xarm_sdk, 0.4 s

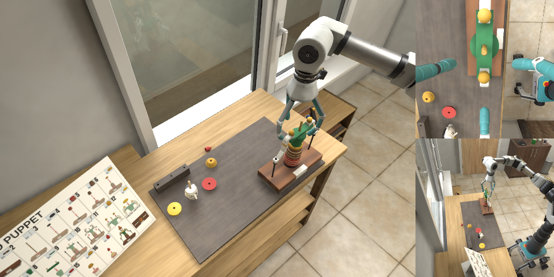R 519 -411 275, 0 0 -100, -82 57 0, 88, tips 0 -51 200, 44 25 200, -44 25 199. Base. Camera 232 157 950, 51 -40 -76, -68 -73 -7
arm.set_servo_cartesian([519.5, -411.3, 275.4, -179.9, 0.0, -125.0])
arm.set_gripper_position(429)
arm.move_thumb(0.0, -51.1, 199.7)
arm.move_index(43.6, 25.1, 199.7)
arm.move_middle(-43.6, 25.0, 199.3)
base.move(0.0, 0.0, 0.0)

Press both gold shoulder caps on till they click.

arm.set_servo_cartesian([534.9, -442.5, 301.8, -180.1, 0.1, -104.3])
arm.set_gripper_position(433)
arm.move_thumb(0.0, -51.6, 199.8)
arm.move_index(43.9, 25.4, 199.8)
arm.move_middle(-44.0, 25.1, 199.3)
base.move(0.0, 0.1, 0.0)
